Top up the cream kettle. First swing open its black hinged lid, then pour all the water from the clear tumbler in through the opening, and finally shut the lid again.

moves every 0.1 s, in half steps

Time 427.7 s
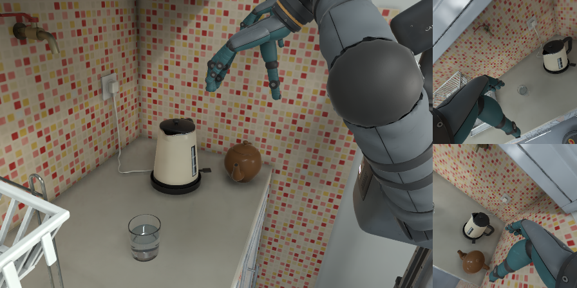C526 R532532499500600500404500529096t515488623i521606624m504606625r487607622l472604602e610521488 L514540397500600500596500471096t515512623i521394624m504394625r487393622l472396602e538516326

R503498497 L503500497
Lt507496501i500497499m500499500
Lt537474501i501491496m500491499r500496499
Lt558443487i503475486m500478495r499487495l497496497
R501500496 Lt552417467i505469479m500461482r496472485l494491493
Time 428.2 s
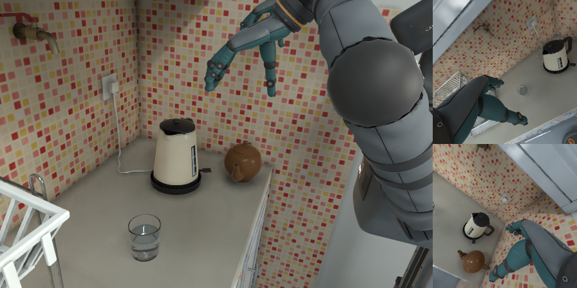C526 R532532499500600500404500529096t515488623i521606624m504606625r487607622l472604602e610521487 L514540397500600500596500471090t550490624i522386621m504384624r487389620l471395602e538516326

Lt512410453i505469475m500464479r495469480l490484486
Lt487436463i503483483m500480487l491484485
Li501494493m501491492r498488489l493487486
Lt487489495i500499499m501496496l497494493
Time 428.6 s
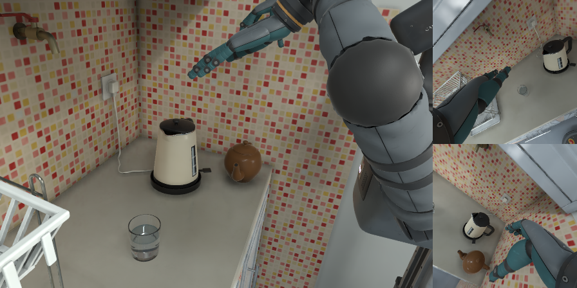C526 R532532499500600500404500529096t515488623i521606624m504606625r487607622l472604602e610521488 L514540397500600500596500471033t564402577i526358599m504350606r482358600l462381590e538516326

Lt491495498i500500499l498496495
L496506502501504498500i500499499m500498498r500499499l499498497
L491516511502508494500t496498499i500498498
L479534526504516488500t499499499l499498497
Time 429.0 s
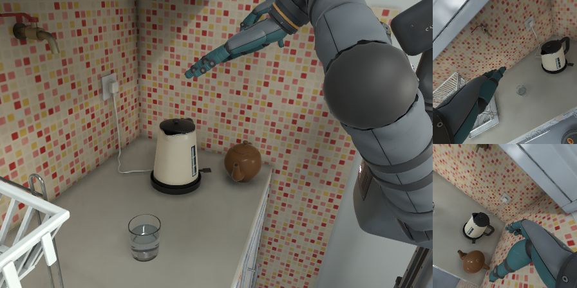C526 R532532499500600500404500529096t515488623i521606624m504606625r487607622l472604602e610521488 L513542398502600500595498468030t556397575i526357598m505346602r482355598l461379588e536518327

L466552545508526484500t500499499
L459566554509532479500i500500499l500498497
L455570559510534478500l500498497
L456572560511536480500
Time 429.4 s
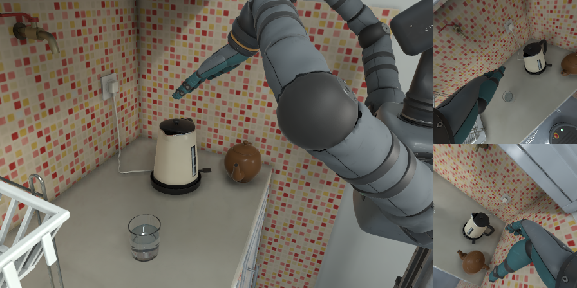C526 R532532499500600500404500529096t515488623i521606624m504606625r487607622l472604602e610521487 L504555410518598504584487447029t556396574i526358600m505346602r482355598l461379588e526528332

L458572561513534487500t501500500i500501500
L459572560516532500500i500501500e467550538
L462570559517530514500i501497496
L462570559521528525500
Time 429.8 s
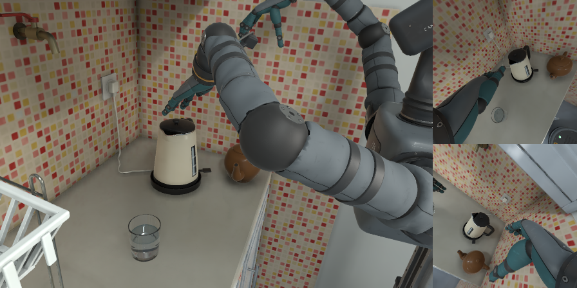C526 R532532499500600500404500529096t515488623i521606624m504606625r487607622l472604602e610521488 L495571425521597509567492427027t557396574i526362603m505346602r482355598l461379588e519539339

L462570559523526529500t499500500
L463572558523526532500
L461572558525526533500
L462572559525526533500i500497496e489560527
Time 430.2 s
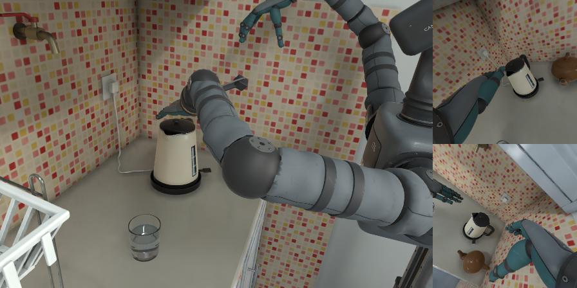C526 R532532499500600500404500529096t515488623i521606624m504606625r487607622l472604602e610521488 L485587439503597523550518415028t556396574i527360601m505346602r482355598l461379588e515553343

L463570558523524532500e491566536
L469562554519520528500e495566545
L472554550513514519500e502558548
L479540545508508512500
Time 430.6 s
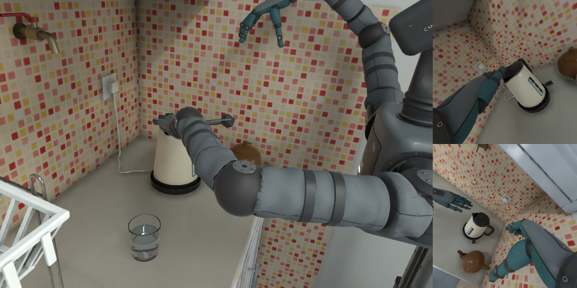C526 R532532499500600500404500529096t515488623i521606624m504606625r487607622l472604602e610521488 L477601452489593536531537413028t556396574i526360601m505346602r482355598l461379588e514566351

L486530540
L492520532
L496512520
L501506508
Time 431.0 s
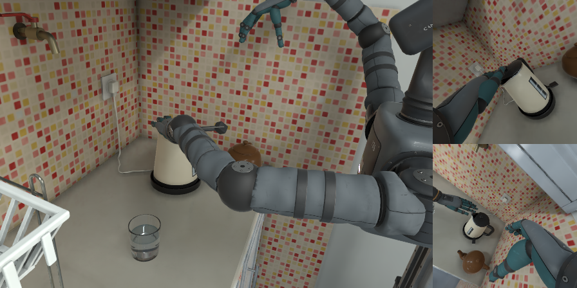C526 R532532499500600500404500529096t515488623i521606624m504606625r487607622l472604602e610521488 L474607460488592537529539413028t556396574i526360601m505346602r482355598l461379588e515570360

hold
L503498497
hold
hold
hold
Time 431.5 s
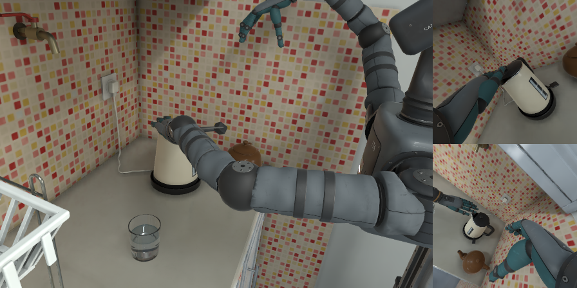C526 R532532499500600500404500529096t515488623i521606624m504606625r487607622l472604602e610521488 L474607460488592537529539413028t556396574i526359601m505346602r482355598l461379588e515571361

L504498495
L505496494
L505496494
L505498494
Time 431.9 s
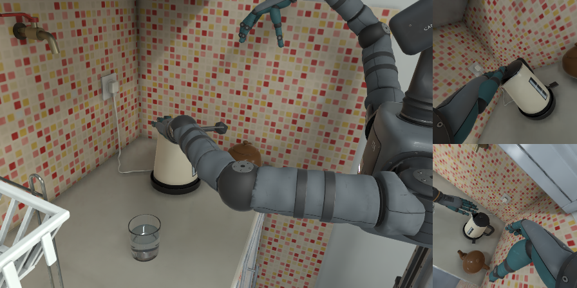C526 R532532499500600500404500529096t515488623i521606624m504606625r487607622l472604602e610521488 L474607460488592537529539413028t556396574i526359601m505346602r482355598l461379588e515570361

hold
hold
Li500501500
Ri499500500m500495500r500499500 Li500497496
Ri497500500m500471496r500482501l500495503
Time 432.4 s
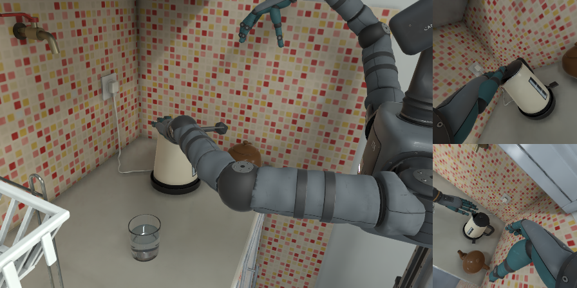C526 R532532499500600500404500529096t515488623i521606624m504605625r487607622l472604602e610521488 L474607460488592537529539413027t556396574i526361603m505346602r482355598l461379588e515570360

Ri495500500m501446477r501452490l503467506
Ri495500500m502446460r502437461l507440489
Rm502467455r502454449l507441460 Ll499498497
Rm501489470r502480458l502468454 Li500501500
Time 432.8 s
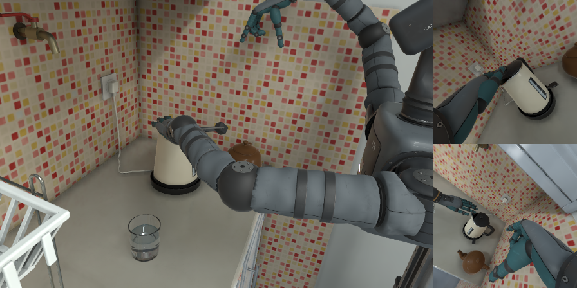C526 R532532499500600500404500529072t515488623i516605624m506546588r489542588l478545593e610521488 L474607460488592537529539413028t556396574i526359601m505346602r482355598l461379587e515570360

Rr501497482l500493468 Li501497496
Rl501502489
Rr500501496l501501496
Rr500501496
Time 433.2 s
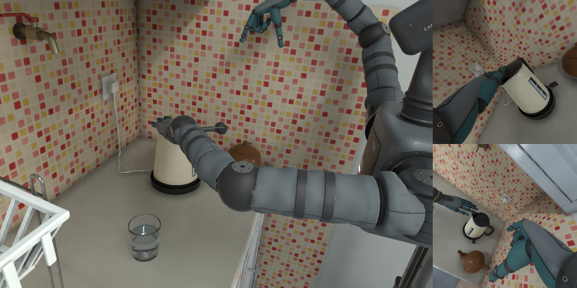C526 R532532499500600500404500529072t515488623i515605624m506544575r490540570l479539561e610521488 L474607460488592537529539413028t556396574i527359601m505346602r482355598l460379588e515570360

Rr500500498 Li500501500
Rr500500499 Li500497496
R503500497500500503500t500504501i500490501r500500499 L503500497
R500504497502500507500t500510502i500485502 L503506497
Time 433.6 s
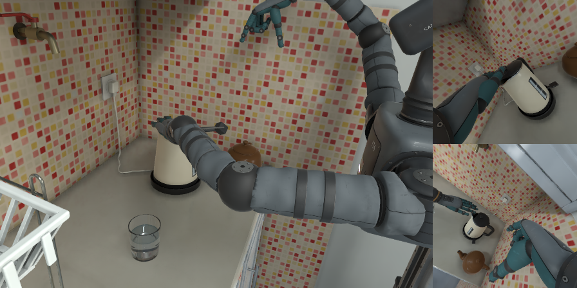C526 R532532499499600500404500529070t515488623i515603624m506544575r490540567l479539560e611521488 L474607460488592537529539413028t556396574i526360601m505346602r482355598l460379588e515570360

R497508500503500513500t500511501i500484501 L505514497
R493516502502498523500t500513500i500487500 L505524497
R489524504504496534500t500510500i500488500 L505532497i500501500
R485530506507496542500t500511500i500488500 L504532498i500497496
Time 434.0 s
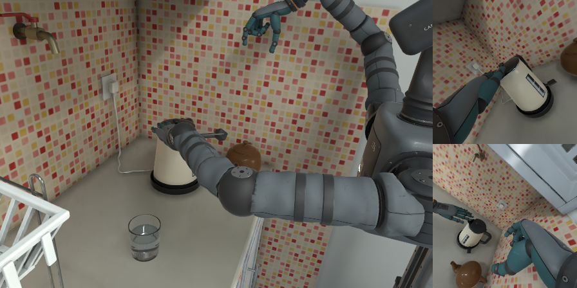C526 R529536500483599502405483528045t515503624i515584625m506544575r490540566l479539560e617529493 L475612460488592537529539413028t556396574i526360601m505346602r482355598l460379588e516573361

R482534506506496546500t500512500i500495500 L503526497
R481538505507496549500t500511500i500495500 L504522495
R481538505507496549500t499500500m500500499 L504520495
R479538504507496549500t500511499i501483498m500500498r500500498l500500498 L503518497i500501500
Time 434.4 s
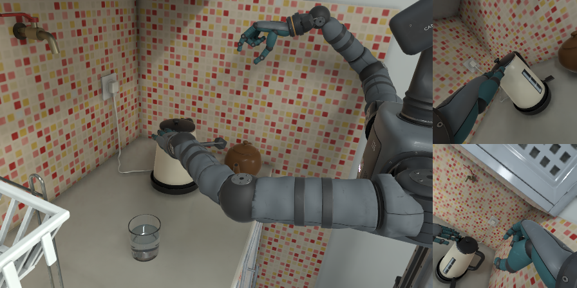C526 R523543502448586505417449524030t515514625i515576625m506544575r490540566l479539560e624552500 L475617460487592538529540413029t556396574i526358599m505346602r482355598l460379587e516577361

R478540505507496549500t500501500i500499500m501500500r500501500l501500500 L503520497i501498497
R478542508507496549500t500504500r500500501 L502524494
R477542510507496549500m500500501r500500501l500500501 L502528494
R475544508506496546500 L502526494i500503503
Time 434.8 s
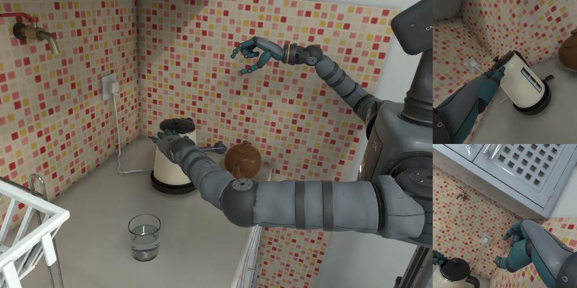C526 R517551504420560506442421518026t515518625i515575625m507544574r490540566l479539560e625579499 L474619460487591540529542414033t556396574i527354594m505343598r482355598l460379587e517579361

R470546502507498536500 L505524494i500504503
R461548491506500521500 Li501504504m499504505
R451550478506502502500 Li501505504m499505506
R441554465504504483500 Lm499506507
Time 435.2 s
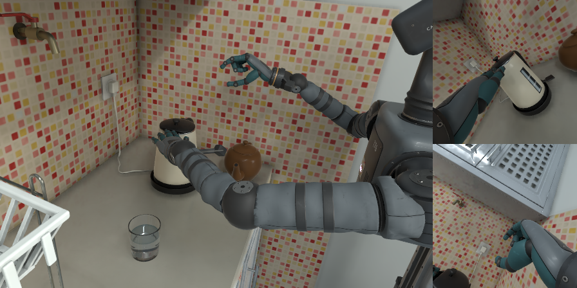C526 R508562503412546508455412515027t515518625i515575625m506544574r490540566l478539560e620593496 L475620460486590541529543415034t556396574i526353592m505343597r482355598l460379587e517580361

R434556457502506466500 Li502505503
R433558456501508457500 Li502503502m498507508
R433556456501510454500 Li502505504m497508509
R435550460502510453500 Li502505506
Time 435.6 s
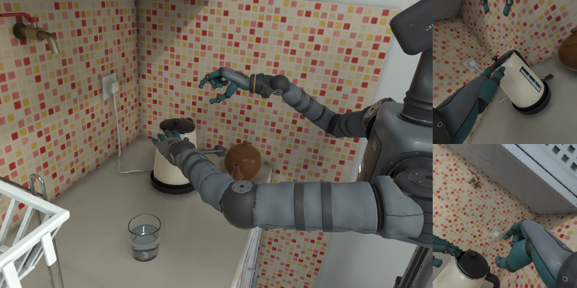C526 R493575494429569513433428517027t515518625i515575625m506544574r490540566l478539560e601593496 L475621461486591540529542414034t556396574i526353590m506342596r482355598l460378587e517580361

R438538468503510451500 Li502506507m496508510l500498497
R442526479502508450500 Li502506508m496509510
R446514487502508450500 Li502506509m496510511
R448506494503508451500 Li503507509m495511512
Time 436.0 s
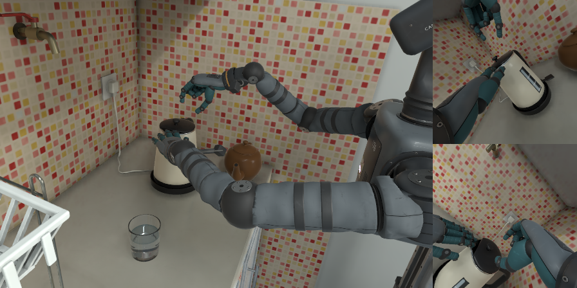C526 R481583490461590519412458521027t515518625i515575625m506544574r490540566l478539560e576586490 L475620461486590540529543414033t556396574i526353591m506343598r482355598l461379587e517580361

R453502498504508454500 Li503507509
R460502498503508461500 Lm495510511
R470502499501506470500 Li503507509m494511512
R480502499501504480500
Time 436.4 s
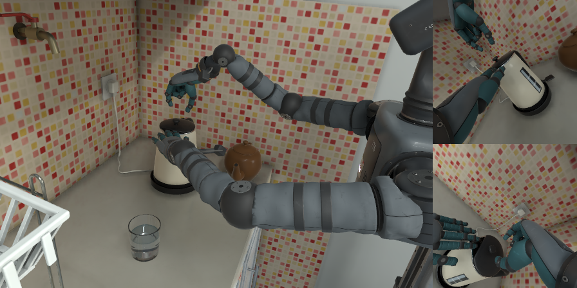C526 R473584490492597522404486525027t515518625i515575625m506544574r490540566l478539560e558573480 L475620461486590541528543414032t556396574i526354593m506345599r482355598l461379587e517580361

R490500500502504488500 Li503508509m494512513
R496500499501502496500 Li503509510m494513513
Li503509510
L503520490i503509510
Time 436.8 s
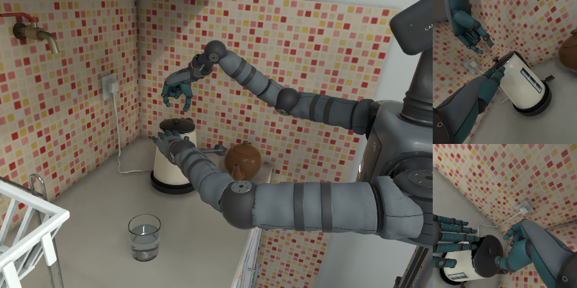C526 R471585490498597522404491526027t515518625i515575625m506544574r490540566l478539560e555570477 L475620461486590541528544415030t556396574i526355595m505347602r482355598l461379587e517580361

Li503510511m494511511
Li504510511
Lm493511510
R504498495
Li504509509m493510509
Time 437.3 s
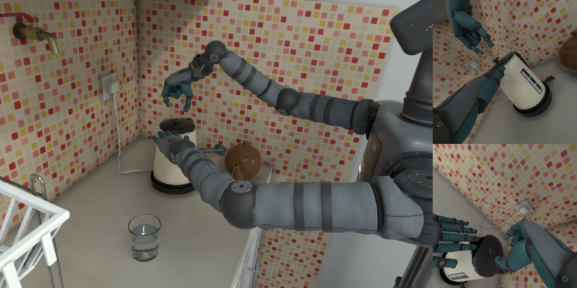C526 R472585490497597522404491527027t515518625i515575625m506544574r490540566l478539560e555570477 L475619461486590542528544415029t556396574i526356596m505348604r482355598l461378587e517580361

Lm493509508
Li505509509
Li505510509m493508508
Rt500501500 Li505510510m492508508
R500506497
R501514498i499499500 Lm492508508
R500528500 Li505511511m492508507
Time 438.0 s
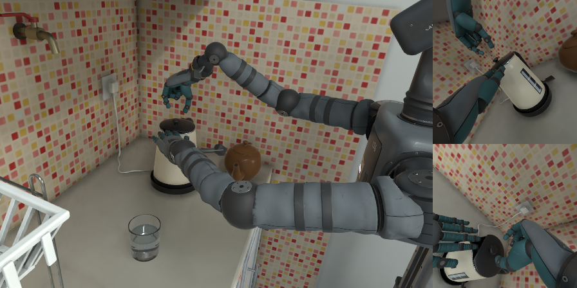C526 R472586490497597522404491527026t515519625i515575625m506544574r490540566l478539560e556571477 L475619461486590541528544415030t556396574i526356596m505347603r482355598l460378587e517580361

R499538504t500502500i500499500
R499544504t500505499i500496499
R500542503t500501500i500499500 Li505512511m491507507
R501532498t500504500i500497500
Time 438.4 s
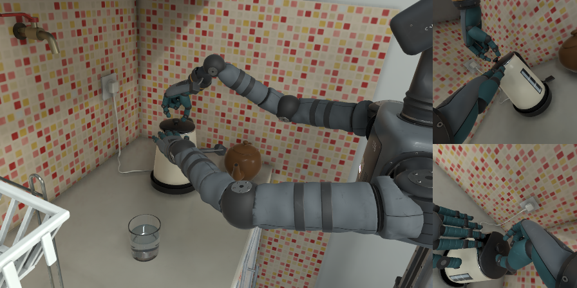C526 R471595491497597522404491527021t515522624i515573625m506544574r490540566l478539560e557576478 L475619461486590541528544415030t556396574i526356596m505348603r482355598l460378587e517580361

R503520497t501512498i501489498m500500498r500500498l500500498
R503508497t500501500i500498500m501500500r500500499l501500500 Li506512511m491507506
Rt500497500m500500501r500500501 Li506512512
Rt499497501i499503501m500500501r500500501l500500501
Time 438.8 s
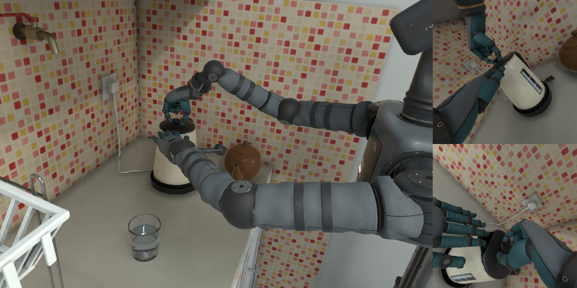C526 R471598491497597522404491527016t515525624i515570625m507543574r490540566l479539559e558578478 L475619461486590542528544415029t556396574i526356596m505348603r482355598l460378587e517580361

Rt500503500i500497500 Lm491506506
Ri500496500
Rt500505500i500496500 Li506513512m490506506
Rt500504500i500496500 Lm490506505
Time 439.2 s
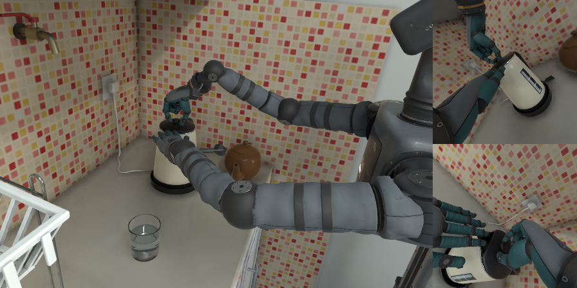C526 R471598491497597522404491527012t515528624i515567625m506543574r490540566l478539560e558578478 L475619461486590541528544415030t556396574i526356596m505347603r482355598l460378586e517580361

R500500497i500496500
Rt500503500i500496500 Li506513512l500499498
Rt500504500i500501500
Lm490505505
Rt501507498i501491498r500500499l501500499 Ll499498497
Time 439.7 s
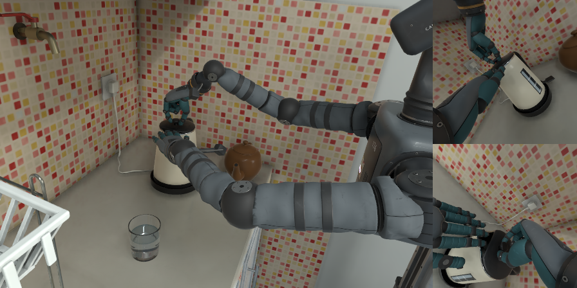C526 R471598491497597522404491527009t515531625i515566625m506544574r490540566l478539560e558578478 L475619461486590541528544415030t556396574i526356596m505348603r482355598l461379588e517580361

Rt502518493i503479493m500500497r500500497l501500497
Rt503528488i505470488 Li506514513m490505504
Rt503528488m500500497r500500497
R503496497500500500500t502519493i503480493m500500497r500500497l501500497 Lm489504504
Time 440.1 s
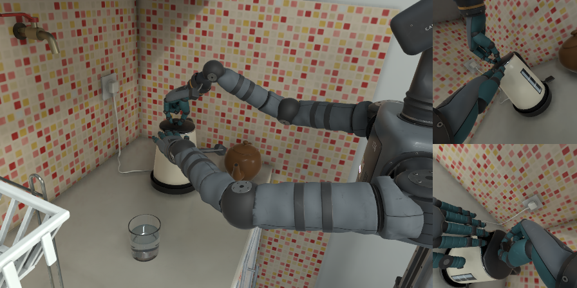C526 R471598491498598522404492527004t515534623i516562625m506544571r490540563l479539557e558578478 L475619461486590541528544415030t556396574i526356596m505348603r482355598l460379588e517580361

R501494498499500502500t502511497i502488496m500500497r500500497
R503490500497500503500t501511497i502487496m500500497r500500497 Li507514513m489504504
R504488501496500505500t502515495i503484494m500500497r500500497l500500498 L503524490490500497500m490504503
R503482503493500505500t501519493i503481493m500500497l500500498 Lm490504503
